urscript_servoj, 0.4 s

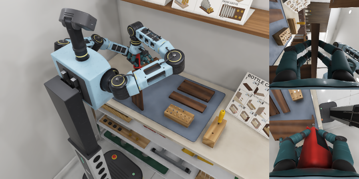R joints 102 32 -84 116 107 -96 -87, 357 -58 429, -5 1 -100, -99 14 5, 16, tips 20 -15 128, 19 17 129, -19 18 130, -19 -17 129. L joints 69 16 -120 38 -149 -78 51, 542 1 281, -7 -100 6, 2 6 100, 8, tips 18 13 130, 19 -12 130, -19 -12 130, -19 12 130. Torso joints 926. Base. Camera -395 -849 1291, 47 53 -71, 69 -72 -8
servoj([1.7761, 0.5590, -1.4639, 2.0171, 1.8690, -1.6787, -1.5146]) # right
rq_move(219) # right
set_thumb([0.020, -0.015, 0.128]) # right
set_index([0.019, 0.017, 0.129]) # right
set_middle([-0.019, 0.018, 0.130]) # right
set_ring([-0.019, -0.017, 0.129]) # right
servoj([1.2127, 0.2802, -2.0988, 0.6679, -2.6043, -1.3630, 0.8939]) # left
rq_move(236) # left
set_thumb([0.018, 0.013, 0.130]) # left
set_index([0.019, -0.012, 0.130]) # left
set_middle([-0.019, -0.012, 0.130]) # left
set_ring([-0.019, 0.012, 0.130]) # left
set_torso([0.926])
set_base([0.000, 0.000, 0.0000])

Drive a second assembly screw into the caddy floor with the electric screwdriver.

servoj([1.7553, 0.5446, -1.4730, 2.0162, 1.8377, -1.6760, -1.6055]) # right
rq_move(255) # right
set_thumb([0.018, 0.013, 0.111]) # right
set_index([0.019, -0.027, 0.095]) # right
set_middle([-0.019, -0.027, 0.095]) # right
set_ring([-0.019, 0.026, 0.096]) # right
servoj([1.2100, 0.2793, -2.0972, 0.6594, -2.6022, -1.3699, 0.8975]) # left
rq_move(255) # left
set_thumb([0.018, -0.018, 0.111]) # left
set_index([0.019, 0.033, 0.089]) # left
set_middle([-0.019, 0.032, 0.092]) # left
set_ring([-0.019, -0.033, 0.086]) # left
set_torso([0.924])
set_base([0.000, 0.000, 0.0003])
